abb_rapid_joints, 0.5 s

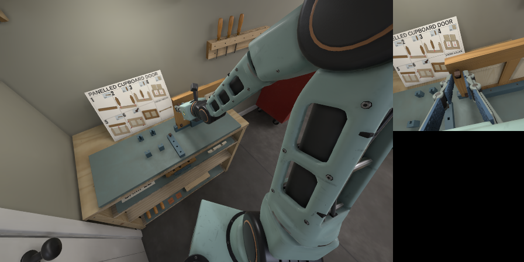R joints -14 19 22 133 -18 -25 2, 471 361 1059, 55 62 -56, 75 -67 0, 26. Torso joints 395. Base. Camera -7 154 1524, 60 16 -79, 26 -97 0
MoveAbsJ [-13.8,18.5,21.6,133.0,-17.5,-25.4,2.3], vmax, fine, tool0;
g_MoveTo 26.0;
Set_torso [395.0];
Set_base [0.0,0.0,0.0];

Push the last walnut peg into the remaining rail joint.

MoveAbsJ [-12.6,17.1,21.6,136.5,-18.5,-27.7,2.7], vmax, fine, tool0;
Set_base [-0.2,0.1,0.0];
